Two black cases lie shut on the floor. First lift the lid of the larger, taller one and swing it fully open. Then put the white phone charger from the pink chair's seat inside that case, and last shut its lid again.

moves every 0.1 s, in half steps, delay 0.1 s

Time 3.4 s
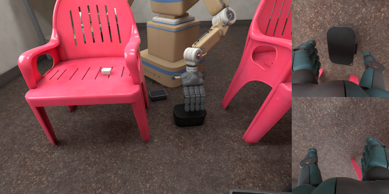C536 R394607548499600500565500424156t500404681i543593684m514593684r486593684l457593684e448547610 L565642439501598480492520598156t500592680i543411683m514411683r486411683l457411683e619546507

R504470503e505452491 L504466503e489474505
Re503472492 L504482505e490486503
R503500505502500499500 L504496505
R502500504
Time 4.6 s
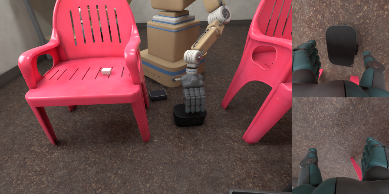C536 R394604548500600501565501424156t500404681i543593684m514593684r486593684l457593684e449541609 L566652439502598478492522597154t500591680i543412683m514412683r486412683l457412683e610547510

L502548495496500500500
L500538496
L502532495
L501520497
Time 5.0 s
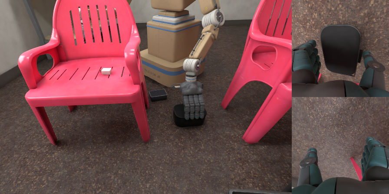C536 R394604548500600501565501424156t500404681i543593684m514593684r486593684l457593684e449541609 L567662438502597477492523597154t500591680i543412683m514412683r486412683l457412683e603549509

hold
hold
L502494499
Lt500499500i500501500m500501500r500501500l500501500
Lt500493500i500507500m500507500r500507500l500507500
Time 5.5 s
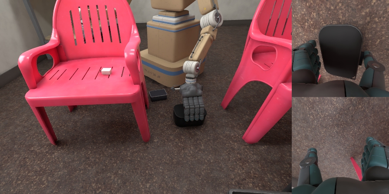C536 R394604548500600501565501424156t500404681i543593684m514593684r486593684l457593684e449541609 L567663438502597477492524597153t500591680i543412684m514412684r486412684l457412684e602550509

Lt500488500i500512500m500512500r500512500l500512500
Lt500497500i500512500m500512500r500512500l500512500
Lt500504500i500511500m500511500r500511500l500511500
Li500506500m500500499r500500499l500499500
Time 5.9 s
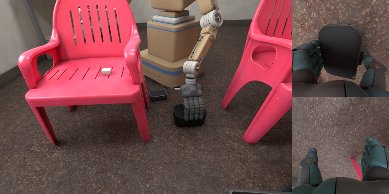C536 R394604548500600501565501424156t500404681i543593684m514593684r486593684l457593684e449541609 L567663438502597476492524597137t500587680i543424684m514424684r486424684l457424684e602550509

Lt500489502i500500501m500500501r500500501l500500501
Lt500474504i500502501m500502501r500502501l500502501
Lt500464504i500510502m500510502r500510502l500508502
L499502503503500501500t500470503i500513502m500513502r500512502l500510502
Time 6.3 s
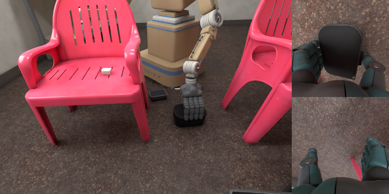C536 R394604548500600501565501424156t500404681i543593684m514593684r486593684l457593684e449541609 L567663438502597476492524597132t500580682i543423684m514423684r486423684l457423684e602550509

L499508507509500500500t500474503i500515502m500515502r500515502l500513502
L498512514516500501500
L497516521524500504500
L498518528533500504500t500475503i500514502m500514502r500514502
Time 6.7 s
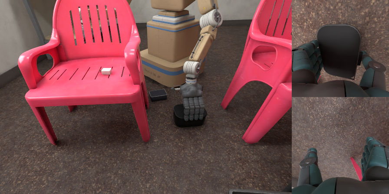C536 R394604548500600501565501424156t500404681i543593684m514593684r486593684l457593684e449541609 L566663438501598481492519598131t500578682i543421683m514421683r486421683l457421683e600549507

L498514532541500502500
L500508527537500502500
hold
hold
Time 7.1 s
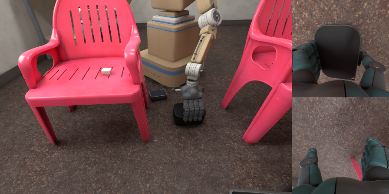C536 R394604548500600501565501424156t500404681i543593684m514593684r486593684l457593684e449541609 L566664439500600494492506599132t500577682i543420683m514420683r486420683l457420683e597547501

L503502516501500497500t500478503i500514503m500514503r500514503l500514503
L506490508487500495500t500490501i500506501m500506501r500506501l500506501
L505480502478500495500t500501500i500499500m500499500r500499500l500499500
L499470498470500497500i500498500m500498500r500498500l500498500
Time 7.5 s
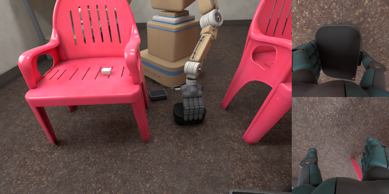C536 R394604548500600501565501424156t500404681i543593684m514593684r486593684l457593684e449541609 L567662440502598482492518598134t500579681i543420683m514420683r486420683l457420683e603549508

L497472508467500496500t500500501i500498500m500498500r500498500l500498500
L498476510468500493500t500501501i500498500m500498500r500498500l500498500
L498480510468498489500t500504500i500497500m500497500r500497500l500497500
L497482508467496487500t500505499
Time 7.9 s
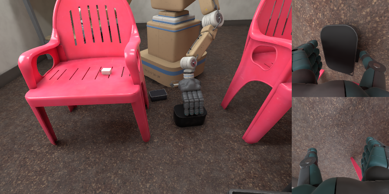C536 R394604548500600501565501424156t500404681i543593684m514593684r486593684l457593684e449541609 L566658441507591458493542590139t500581681i543417683m514417683r486417683l457417683e607552521

L496482506466494485500t500505500i500499501m500499501r500499501l500499501
L496482506467494483500t500504499i500501501m500501501r500501501l500501501
L495480503470494479500
L493476499475492476500
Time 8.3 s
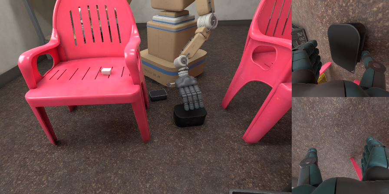C536 R394604548500600501565501424156t500404681i543593684m514593684r486593684l457593684e449541609 L566654441520577439496563578144t500586681i543416683m514416683r486416683l457416683e601557531

L489464492482492477500
L492456484489492478500
L494452474496492482500
L496454473497492486500
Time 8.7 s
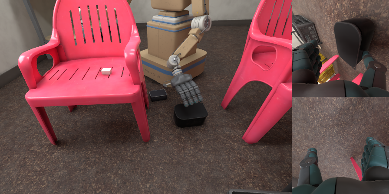C536 R394604548500600501565501424156t500404681i543593684m514593684r486593684l457593684e449541609 L564646438534567434502569572145t500587680i543416684m514416684r486416684l457416684e593558530

L498468481498496492500
hold
hold
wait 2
Lt500498501
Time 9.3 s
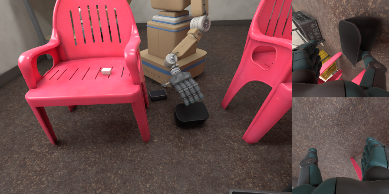C536 R394604548500600501565501424156t500404681i543593684m514593684r486593684l457593684e449541609 L564642435538566435503570572145t500587680i543416684m514416684r486416684l457416684e592558528

hold
L502496499
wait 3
L506484490497508512500t500499500i500505500m500505500r500505500l500505500
L515472480494516525500t500501500i500511500m500511500r500511500l500511500
L520466477493520532500i500512500m500512500r500512500l500512500
L515466475493520532500i500511500m500511500r500511500l500511500
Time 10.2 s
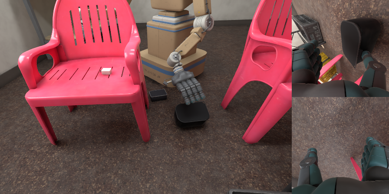C536 R394604548500600501565501424156t500404681i543593684m514593684r486593684l457593684e449541609 L566639433525568431500572570138t500587680i543423684m514423684r486423684l457423684e605555529

R501498502 L512466465496516524500i500511500m500511500r500511500l500511500
L510466453499510516500i500512500m500512500r500512500l500512500
L507470441500504509500i500511500m500511500r500511500l500511500
L506474435502502504500i500511500m500511500r500511500l500511500
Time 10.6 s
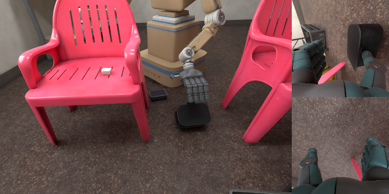C536 R394604548500600501565501424156t500404681i543593684m514593684r486593684l457593684e449541609 L568633424507569428495572569126t500589680i543437684m514437684r486437684l457437684e615549522

L505480433t500495501i500499500m500499500r500499500l500499500
L506488435503500501500t500485503i500502500m500502500r500502500l500502500
L505496437503500501500t500474504i500506500m500506500r500506500l500506500
L505498437503500501500t500469504i500511500m500511500r500511500l500511500
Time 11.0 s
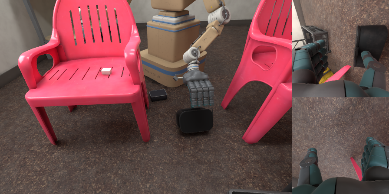C536 R394604548500600501565501424156t500404681i543593684m514593684r486593684l457593684e449541609 L569631409506571430495570571115t500582682i543441684m514441684r486441684l457441684e613546510

L506502444t500505498i500501500m500501500r500501500l500501500
L505500451503500501500t500508497i500501500m500501500r500501500l500501500
L505492469509500500500t500506496
L502480490513500500500t500496498
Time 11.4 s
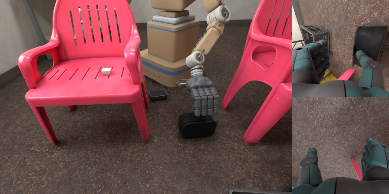C536 R394604548500600501565501424156t500404681i543593684m514593684r486593684l457593684e449541609 L570632397506573432494568573101t500574682i543447684m514447684r486447684l457447684e608543501

L498474523523500502500t500493499
L496476551533500504500t500491499
L494494565538500504500t500490500
L494514570539502503500t500490500
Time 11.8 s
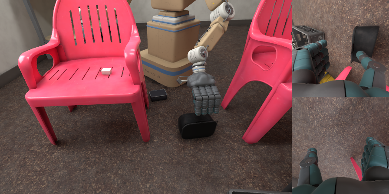C536 R394604548500600501565501424156t500404681i543593684m514593684r486593684l457593684e449541609 L570628403505585447493553584094t500567681i543447684m514447684r486447684l457447684e614538498

L493524568539502503500t500499500i500501500m500501500r500501500l500501500
L493522563535500503500t500490499i500506499m500506499r500506499l500506499
L495512540523500502500t500499500i500500499m500500499r500500499l500500499
L499502516t500496500i500499500m500499500r500499500l500499500
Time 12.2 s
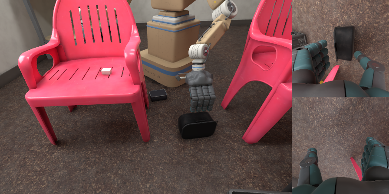C536 R394604548500600501565501424156t500404681i543593684m514593684r486593684l457593684e449541609 L568634417503596471493530595084t500560681i543450683m514450683r486450683l457450683e613538497

Lt500497500
hold
Lt500489500i500504500m500504500r500504500l500504500
Lt500481501i500504500m500504500r500504500l500504500
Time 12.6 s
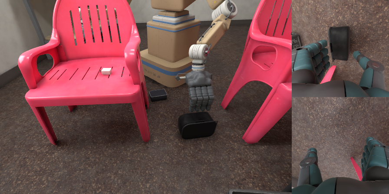C536 R394604548500600501565501424156t500404681i543593684m514593684r486593684l457593684e449541609 L568634418502596473493527596082t500556681i543448684m514448684r486448684l457448684e613538497

Lt500478499
Lt500478498
Lt500479498
Lt500481498
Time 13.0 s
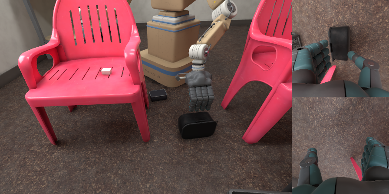C536 R394604548500600501565501424156t500404681i543593684m514593684r486593684l457593684e449541609 L568634418502596473493527596057t500534680i543451684m514451684r486451684l457451684e613538497

Lt500482498
Lt500482497
Lt500482496
Lt500483495
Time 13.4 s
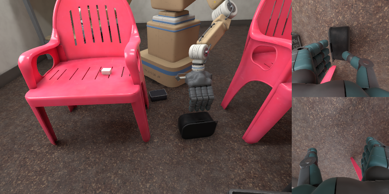C536 R394604548500600501565501424156t500404681i543593684m514593684r486593684l457593684e449541609 L568634418502596473493527596038t500515678i543451684m514451684r486451684l457451684e613538497

Lt500485496
Lt500490497
hold
L501498502
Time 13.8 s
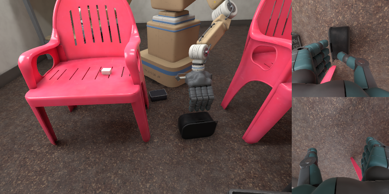C536 R394604548500600501565501424156t500404681i543593684m514593684r486593684l457593684e449541609 L568634418502596473493527596025t500502674i543451684m514451684r486451684l457451684e613538497

L504514500505498502500
L505532497512496501500
L505540496514496502500
L505540496514496502500
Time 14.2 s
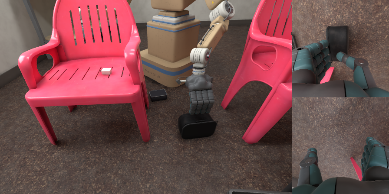C536 R394604548500600501565501424156t500404681i543593684m514593684r486593684l457593684e449541609 L569641417502598480491520598024t500501674i543451684m514451684r486451684l457451684e607539494

L505534497512496501500
L504528498507498501500
L503522501
L501516502500500500500
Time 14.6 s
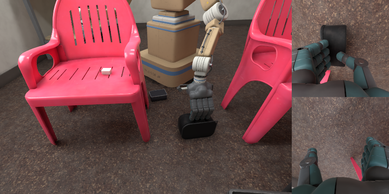C536 R394604548500600501565501424156t500404681i543593684m514593684r486593684l457593684e449541609 L570649417501599487489513598024t500501674i543451684m514451684r486451684l457451684e598539491

L501512502
L503516501
hold
L503516505t500503502
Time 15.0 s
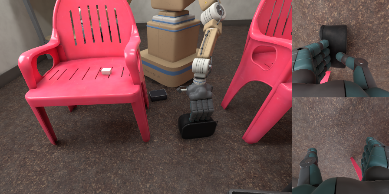C536 R394604548500600501565501424156t500404681i543593684m514593684r486593684l457593684e449541609 L570650416502599485489515598020t500499672i543453683m514453683r486453683l457453683e596540490

Lt500504504i500498501m500498501r500498501l500498501
Lt500506505i500497501r500497501l500497501
Lt500508506i500486500m500486500r500486500l500486500
Lt500510507i500484500m500484500r500484500l500484500
Lt500512508i500484500m500484500r500484500l500484500
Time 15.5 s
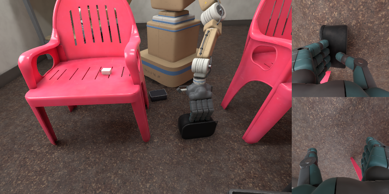C536 R394604548500600501565501424156t500404681i543593684m514593684r486593684l457593684e449541609 L570650417502599484489516598022t500497672i543449684m514449684r486449684l457449684e596540491

Lt500516509i500484499m500484499r500484499l500484499
Lt500519510i500484498m500484498r500484498l500484498
Lt500521510i500485498m500485498r500485498l500485498
Lt500522509i500492498m500492498r500492498l500492498
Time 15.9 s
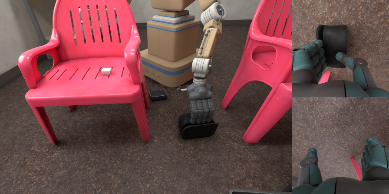C536 R394604548500600501565501424156t500404681i543593684m514593684r486593684l457593684e449541609 L570649416502599486489515598044t500500673i543429683m514429683r486430683l457429683e596539490

hold
hold
hold
hold
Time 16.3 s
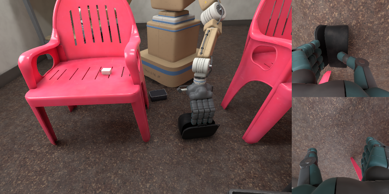C536 R394604548500600501565501424156t500404681i543593684m514593684r486593684l457593684e449541609 L570649416502599486489514598053t500504674i543425681m514425681r486425681l457425681e596539490

L501522524508498503500
L501520539512500505500
L503520556500504509500t500495499
L505520569485506510500t500493499
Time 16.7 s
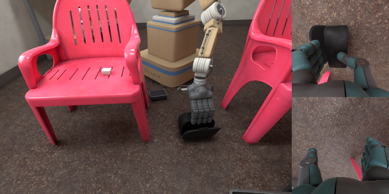C536 R394604548500600501565501424156t500404681i543593684m514593684r486593684l457593684e449541609 L570648419500599488490511599053t500503673i543424681m514424681r486424681l457424681e601540493

L506522571475504512500t500492499
L507520564470504512500t500499504
L504518558469504513500t500508508i500501500m500501500r500501500l500501500
L502520559467502514500t500518511
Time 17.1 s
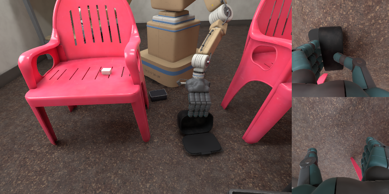C536 R394604548500600501565501424156t500404681i543593684m514593684r486593684l457593684e449541609 L569651432490594469492531595042t500491669i543423681m514423681r486423681l457423681e617545512

L501524557467502514500t500523511
L501528557469502513500i500502500m500502500r500502500l500502500
L500530551475500512500t500520508
L498530546478498511500t500518505
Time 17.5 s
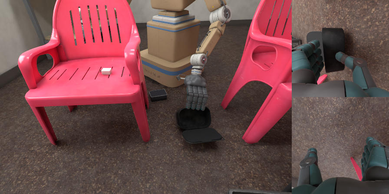C536 R394604548500600501565501424156t500404681i543593684m514593684r486593684l457593684e449541609 L568654443481583447490552585052t500503676i543425681m514425681r486425681l457425681e620549531

L492522539479498508500t500510501
L492518539482498504500t500501497
L494518538484498503500t500498497
L494522538486498503500t500499498
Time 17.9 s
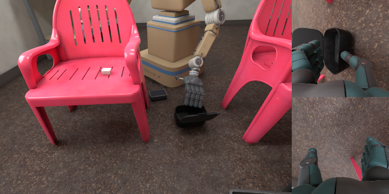C536 R394604548500600501565501424156t500404681i543593684m514593684r486593684l457593684e449541609 L567660452478574436486562577063t500515678i543426681m514426681r486426681l457426681e616552541

L494524538489496501500t500501499
L494522534491496500500
L494520529494498501500
L495518527496500502500
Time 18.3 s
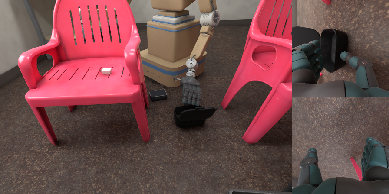C536 R394604548500600501565501424156t500404681i543593684m514593684r486593684l457593684e449541609 L565666460478569431485567572063t500514677i543426681m514426681r486426681l457426681e610555546

L496516524496500500500
L500492504
L504460480
L508440461
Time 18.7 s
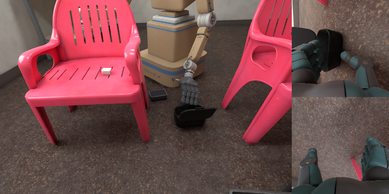C536 R394604548500600501565501424156t500404681i543593684m514593684r486593684l457593684e449541609 L565666463479567429484569571063t500515677i543426681m514426681r486426681l457426681e611555548

L507438454503500501500
L507444450504502500500
L507450446506502499500
L508458438508502498500
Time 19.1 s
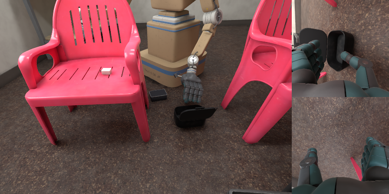C536 R394604548500600501565501424156t500404681i543593684m514593684r486593684l457593684e449541609 L566654452478569431485567572063t500515677i543426681m514426681r486426681l457426681e619551543

L508464434509504500500
L508460438513504500500
L509446446515504499500
L507424459518506500500
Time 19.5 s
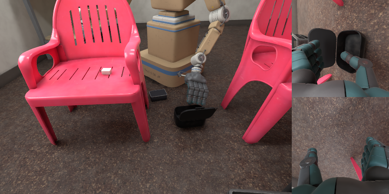C536 R394604548500600501565501424156t500404681i543593684m514593684r486593684l457593684e449541609 L568646438477575437486561578063t500515677i543426681m514426681r486426681l457426681e626545529

L507406474520506499500
L502426490515504499500
L499466498507502501500
hold
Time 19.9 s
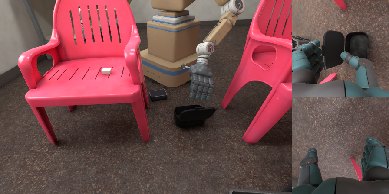C536 R394604548500600501565501424156t500404681i543593684m514593684r486593684l457593684e449541609 L569631433476581447490552585063t500515677i543426681m514426681r486426681l457426681e635535520

hold
L501496502500500500500
R501502502
R501512502e498512496 Le502506495
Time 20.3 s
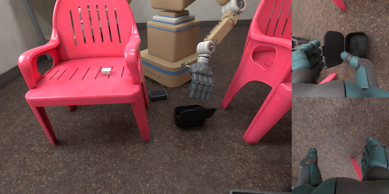C536 R394604548500600501565501424156t500404681i543593684m514593684r486593684l457593684e449541609 L569631433475582448490551585063t500515677i543426681m514426681r486426681l457426681e635535520

R504522503e496526497 Le508508489
R502522504e495530498 Le509508487
R498512501e494520496 L500494500e505506488
R497500499e495508494 L501496502e500506496
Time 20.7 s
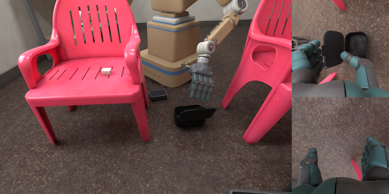C536 R394609548500600501565501424156t500404681i543593684m514593684r486593684l457593684e449547609 L569631433475582448489551585063t500515677i543426681m514426681r486426681l457426681e638536518

hold
hold
hold
hold
